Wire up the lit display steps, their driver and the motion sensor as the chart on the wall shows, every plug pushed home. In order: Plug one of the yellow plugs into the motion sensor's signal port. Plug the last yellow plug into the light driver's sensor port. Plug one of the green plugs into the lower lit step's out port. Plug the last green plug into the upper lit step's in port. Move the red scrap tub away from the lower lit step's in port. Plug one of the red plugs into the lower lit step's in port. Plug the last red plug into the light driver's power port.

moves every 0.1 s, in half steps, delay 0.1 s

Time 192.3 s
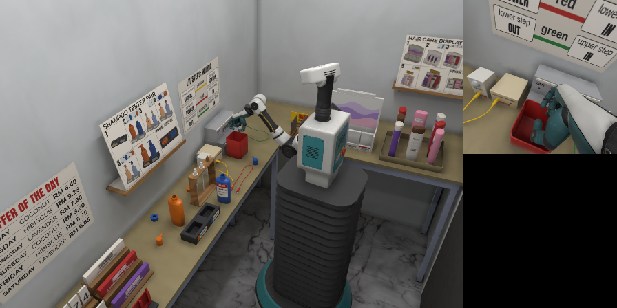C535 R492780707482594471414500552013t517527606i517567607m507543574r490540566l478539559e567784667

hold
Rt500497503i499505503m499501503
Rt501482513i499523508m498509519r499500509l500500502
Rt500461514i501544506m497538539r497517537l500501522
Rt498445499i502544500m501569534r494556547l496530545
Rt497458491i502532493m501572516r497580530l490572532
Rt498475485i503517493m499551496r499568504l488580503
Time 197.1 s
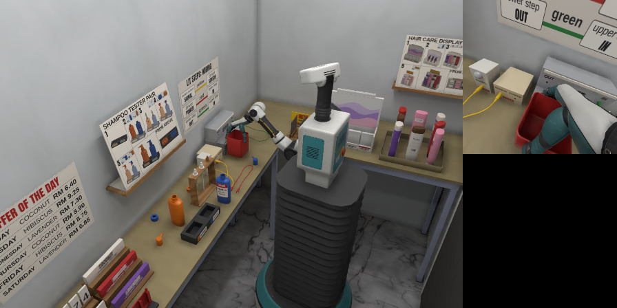C535 R491790706483594470412500548096t516487622i521603625m503598625r487598622l472614595e570787663

R533490560500496500500
R535496564i500484504l500499501
R534496562502496499500
R530502553
R524510540500498500500t497524504i499481505m501486500r501495500
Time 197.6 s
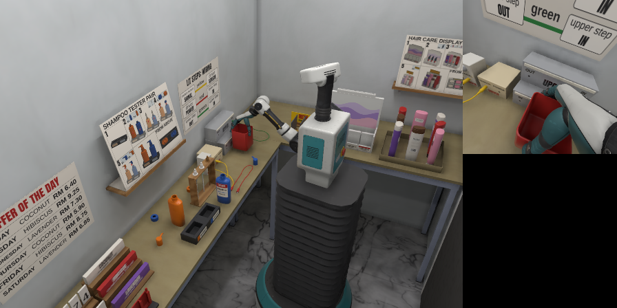C535 R499789721484594469411500545096t515487622i521606624m503599626r487599622l472613596e580783678

R514516520
R505518507
R501514497
R500504496502500499500
hold
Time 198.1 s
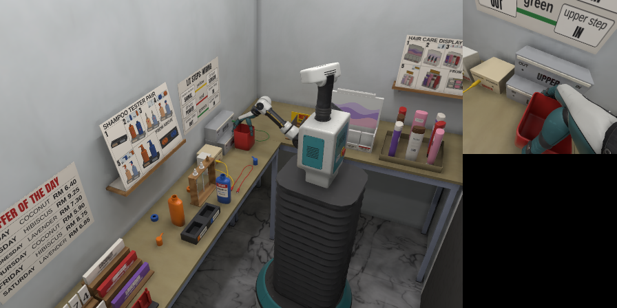C535 R501793726484594469411499545096t515485622i521608623m504599626r487599622l472613596e584782682

hold
R499502498t498522504i499483505m501488500r500495501
Rt499509502i500493502m500495500r500498500
Rt500499500i500501500m500501500r500501500l500501499
Rt499497498i500502499m500502500r500502500l500503498
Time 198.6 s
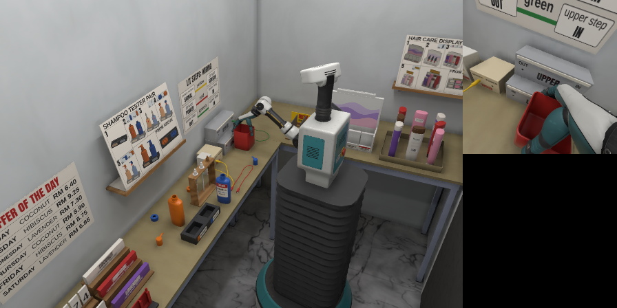C535 R501793726484594470411499545096t516485622i522610622m504600626r487600621l472613596e584782682

Rt499494497i500506497m500504500r500503500l500503497
Rt500495496i500512491m500519491r500517493l498509491
R500500496t502489490i499516486m500521488r500521489l498510489
Rt501487488i499513489m500515491l498507492
Rt499495495i500504496m500508495r500509494l500501499
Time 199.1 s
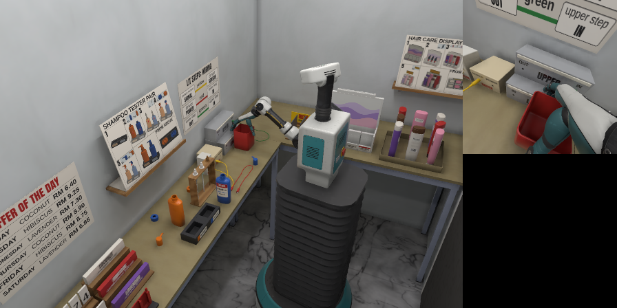C535 R501793726484594469411500545096t516471614i521623612m504620617r487619614l470622586e584782681

Rt498500500i500498502m500503498l501497503
Rt499503503
Rt500502502
Rl501499502
R499490498t500501500
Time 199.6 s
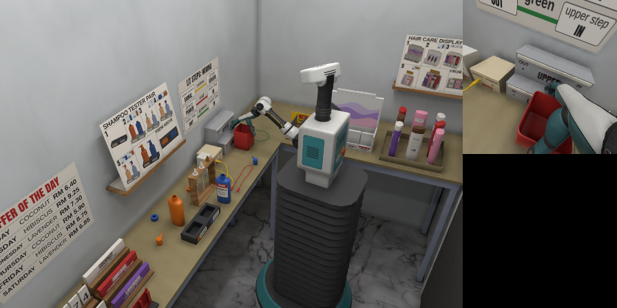C535 R501793726484594470411500545096t515469612i521624612m504624614r487624610l471620588e584782681

R499482498l500500501
R501466497
R501452497l500501499
R501440497
R500436496
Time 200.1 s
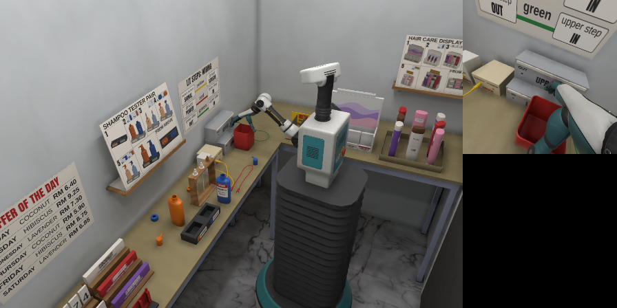C535 R501787726484594470411500545096t515469612i521624612m504624614r487624610l471620590e583781683

R500454496
hold
R501494497
hold
hold
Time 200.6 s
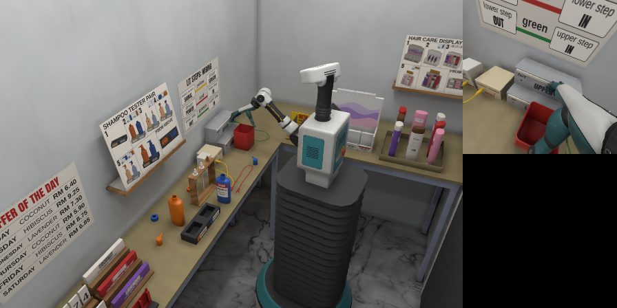C535 R501780726485594469411500545096t515470612i521624612m504624614r487624610l471621589e581778685

hold
Rt500503503i499496503m500487503r500495502l500499501
Rt501508507i497490508m500451500r500470507l501485511
Rt500514509i495485510m501428477r501428489l504450516
Rt501514508i496486508m502439462r502425460l507425492
Rt502510505i497490504r503452451l506439462
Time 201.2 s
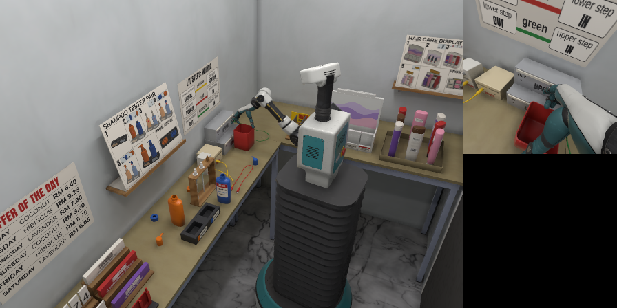C535 R501780726485594469411500545092t515480620i517613621m505561603r488569610l473586605e581778685

Rt500506502r501486468l504470457
Rm501498493r501498492l501494478
Rm500499494r500500498l500501494
Rm500499496r500500498l501500498
R521492509504508499500t500515502i500483500l501500497
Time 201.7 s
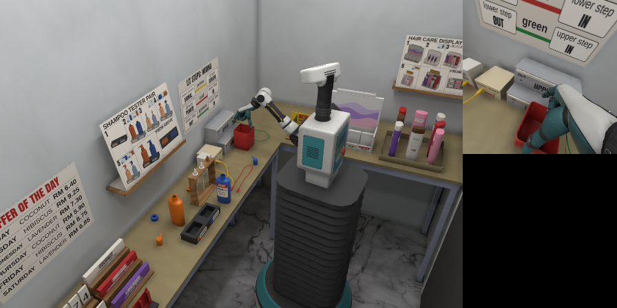C535 R501780726484594470411500545072t515488623i515605623m506544575r490540568l478539562e581778685

R559486531511526496500i500481497
R591482549516542492500i500484493
R599482555519550489500i501487484
R592484551519548487500i501489487
R578488543517542487500t499500497i501490492
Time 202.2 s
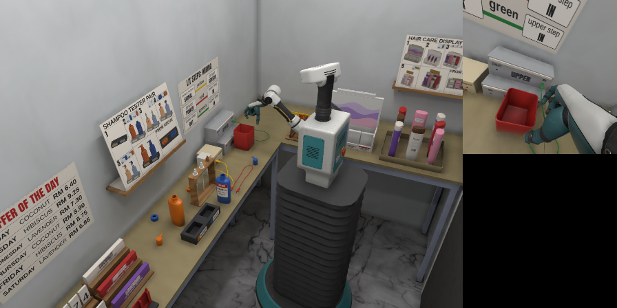C535 R518777737483597485427498568042t516504626i516579612m506544575r490540567l479539560e595778689

R565490536513534489500t500504493i501491498
R552492530507526491500t500510486i501495500
R536494521504516494500t501511484i501495500
R518496508t500510488
Rt501509494
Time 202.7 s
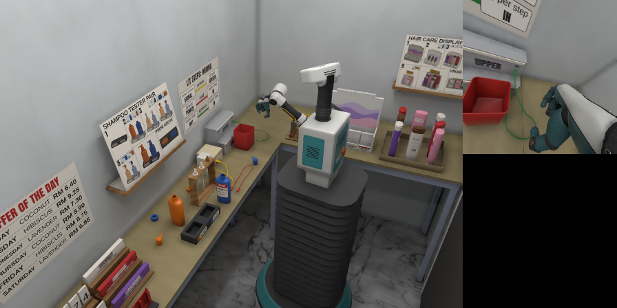C535 R532776745488599496445497583026t516515610i517569608m506544574r490540567l479539560e606776692

R499496498502500499500t501510498
Rt500501499i500497499r500501499
Rt500503498i501493497m500500498r500501498l500500498
Rt501502500i499500500m501500500r500501500l500500499
Ri500502501m500500501 B498506506
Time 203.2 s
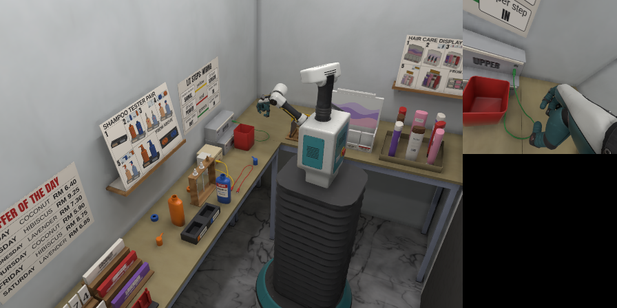C535 R532776746488599497445496583015t516523606i518563606m506543573r490541565l479539559e606776692

Rt500500501i500502501m500500501r500500501 B494515516
Rt500501500i500501500l500500501 B490526528
B486536539
B482544548
R499494492t500501500 B480549555
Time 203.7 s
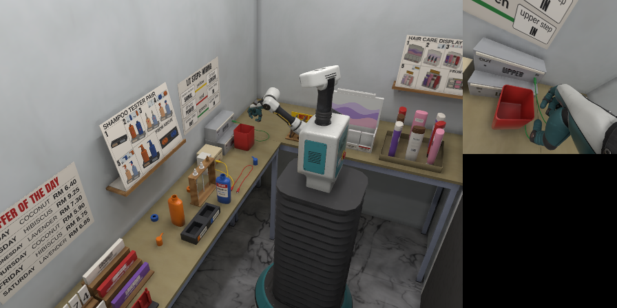C535 R516776728489599496438496578014t517526606i518566607m506543574r490541566l478539560e596776683

B478553559
B477554560
B478553559
B479550556
B482544549
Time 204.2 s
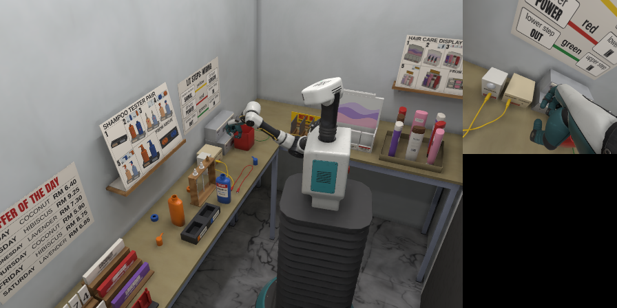C535 R485776680490599494422496563013t517527606i518567607m506543574r490541566l478539560e574776655

B485536540
B489527530
B493517519
hold
hold
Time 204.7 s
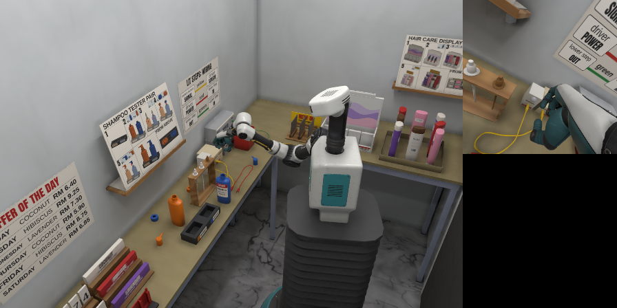C535 R473775652491599493416496554013t517527606i518567607m506543574r490541566l478539560e563776635

hold
hold
hold
R522526468496494501500
R542562448491486503500
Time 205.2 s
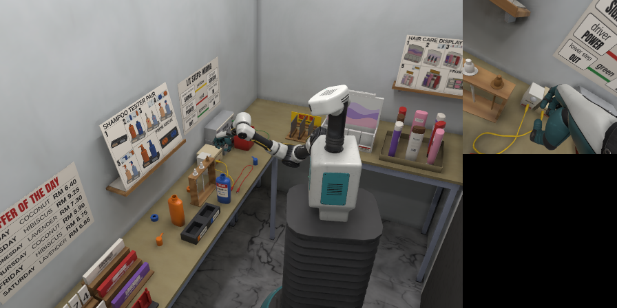C535 R473776653491599492416496554013t517527606i518567607m506543574r490541566l478539560e563776635

R557584436485480506500
R557580436483478506500
R554576437482478504500
R547572438484480504500
R539562445486484503500
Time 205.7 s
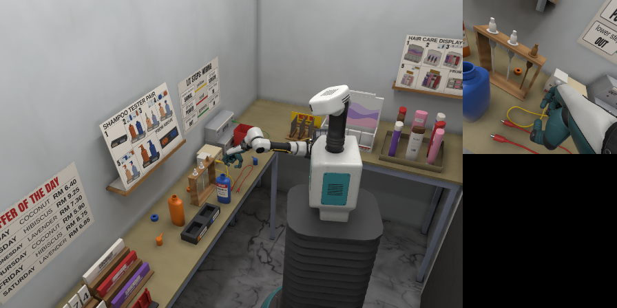C535 R486796638490597479408499539013t517527606i517567607m506543574r490541566l478539560e590772643

R532554454488488502500
R526542467492490501500
R520532473494492500500
R511516483
hold
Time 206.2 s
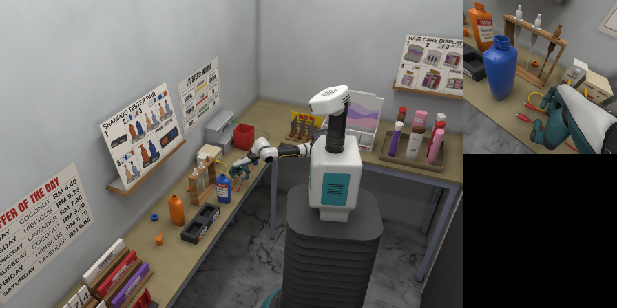C535 R494807628490595470405500530013t517527606i517567607m506543574r490541566l478539560e602770642

hold
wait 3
R497498499
hold
R497500497
hold
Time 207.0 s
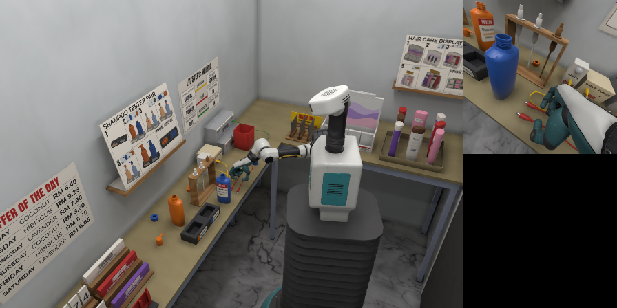C535 R494808628491595470405500530013t517527606i517567607m506543574r490541566l478539560e602771642

hold
hold
R494512485501502502500t500501500i500499500
R490528472t500504499i500496499m500500498r500500498l501500498
R487536464500502500500t500502500i500499500m500500499r500499500l501500500
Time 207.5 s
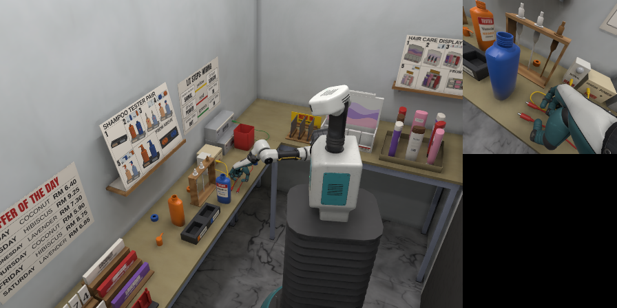C535 R493810627490595470405499531012t517527606i518566607m506543574r490541566l478539560e602774639

R489536470t501505498i501496498m500500498r500500498l501500498
R493532481t500499500i500499500m500500501r500500501l500500501
R499530492t500503499i500496499m500500499r500500499l500501499
R501518497t500499501i500500501m500500501r500500501l500500501
R502508499t501504499i501496499m500500499r500500498l500500499
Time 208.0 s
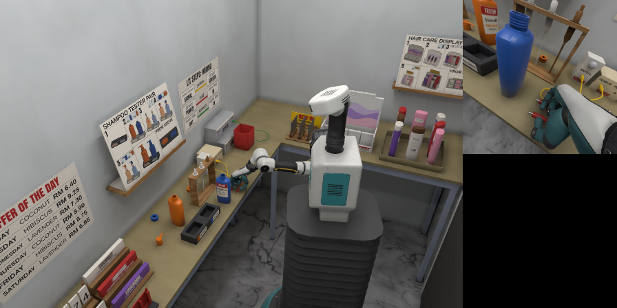C535 R491818622490595470405500531006t517531605i518562607m506543573r490540565l479539559e599788623

R505502496t500499501i500502501m500500502r500500501l500500501
R509502495
R509502495
R505504496
R501508497
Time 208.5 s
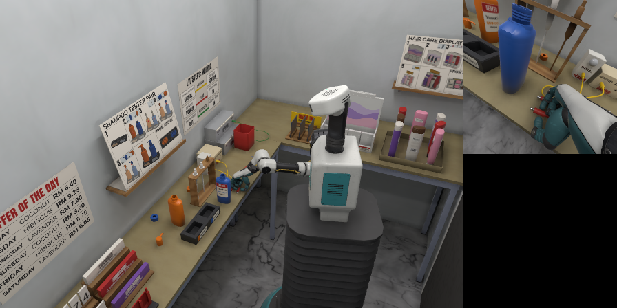C535 R493820621490595471405500531007t518531606i518563607m506543574r490540566l478539559e600788622

R499510498i499501501
Ri499501501
hold
hold
Rt500503500i500496500
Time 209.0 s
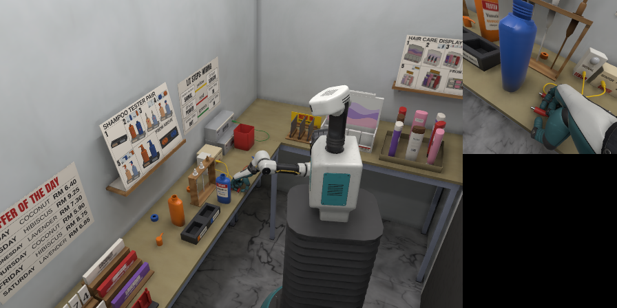C535 R493821621490595471405499531008t518531606i518564608m506543574r490540566l478539559e601788621

Rt500505500i501495500
R499498498i501495500
Ri501495500
Rt500500501i500499500
Rt500499499i500498498m500500499r500500499
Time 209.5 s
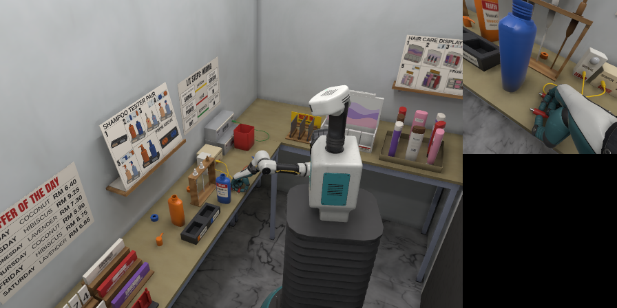C535 R493821621490595470405500531001t518535606i519559608m506543574r490540566l478539559e601788621

Rt501503497i501495496m500500497r500500497l501500497
Rt501507495i502492495
Rt501506497i501494498m500500497r500500497
Rt500504499i500496500m500500497r500500497l501501498
Rt500502500i500498500m500500497l501501498
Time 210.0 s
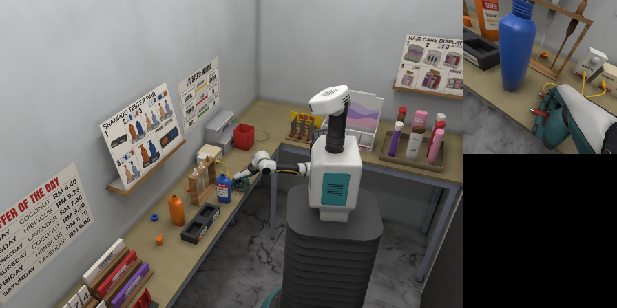C535 R493821621490595470405500531000t518535605i519557607m506543571r490540563l479539557e601788621

Rm500500497r500500497l500500498
Rm500500497r500500497l500500498
Rt500504499i500496499m500500497l500500498
R499496498t500506498i500494498m500500497r500501498l500501498
R499488498t501509496i501492496m500501498
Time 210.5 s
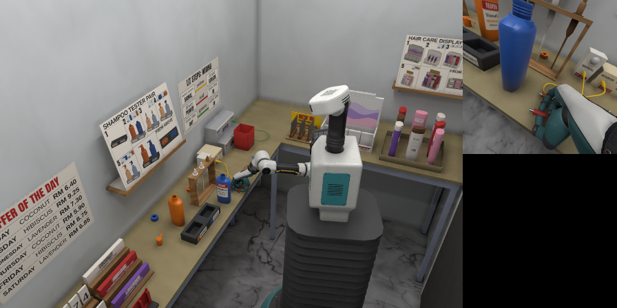C535 R493821621490595470405500531000t518535606i519557608m506543566r490540559l479540553e601788621

R499478498m500501498r500501498l500501499
R499470498t501509496i502491496r500501499l500501499
R496462500503502501500i502491496m500501499r500501499l500501499
R485452506503508501500m500501499
R476444509503516501500r499501499
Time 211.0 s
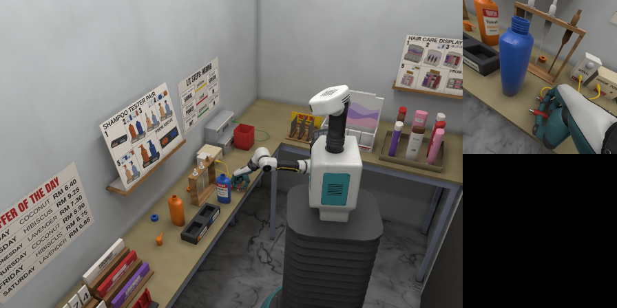C535 R493815622489595471405499532000t518535606i519556608m506545563r490542557l478542551e601787624

R470436516503530501500
R467432521503540501500
R466426528503546501500t502510495i501491495r500501499
R465426537503546501500t502512493i501489493
R463428550503546501500t502514492i501487492
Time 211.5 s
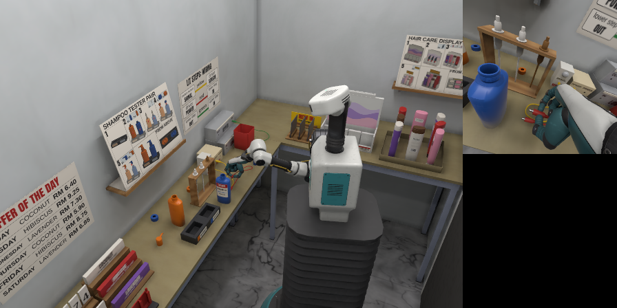C535 R485799628480595477419497559000t518536606i520556608m506545563r490543556l478542551e588791620

R465434566504548499500t502515491i502486491
R471448581504548499500t502517490i503484490
R479466593504548499500t502519488i502483488
R492488603504548500500
R503506606504548500500
